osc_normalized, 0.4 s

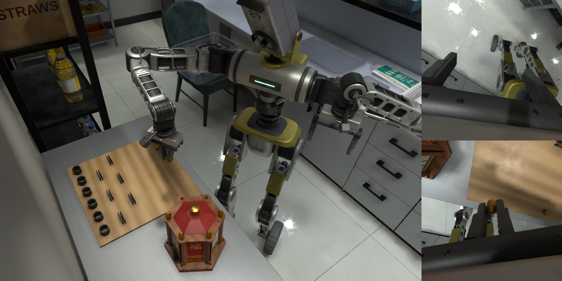R 423 -214 217, -1 0 -100, 4 -100 0, 17. L 220 271 354, 0 0 -100, 0 -100 0, 110. Base. Camera 1013 260 1010, -64 -33 -69, -48 88 3

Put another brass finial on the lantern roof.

[0.385, 0.467, 0.120, 0.000, 0.000, 0.000, 1.00, 0.000, 0.000, 0.000, 0.000, 0.000, 0.000, -1.00, 0.000, 0.000, 0.000]
